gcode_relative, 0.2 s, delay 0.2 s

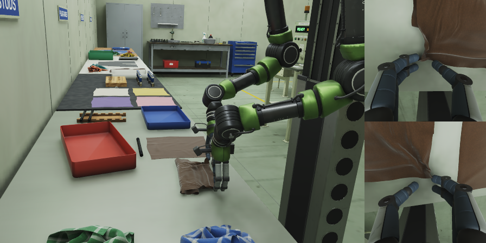R 247 -118 844, 1 0 -100, -10 -100 0, 26, tips 0 -22 146, 12 20 147, -12 21 147. L 289 72 845, -1 0 -100, -11 -99 0, 26, tips 0 22 145, 12 -21 147, -12 -21 147. Base. Camera 609 937 1316, -21 -93 -29, -98 21 4

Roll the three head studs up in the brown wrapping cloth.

T1 G91 G1 X3.5 Y-5.6 Z15.7 A2.6 B-0.3 C-1.0 S49.8
T2 G91 G1 X3.2 Y3.5 Z14.8 A-2.5 B-0.3 C-0.5 S50.1
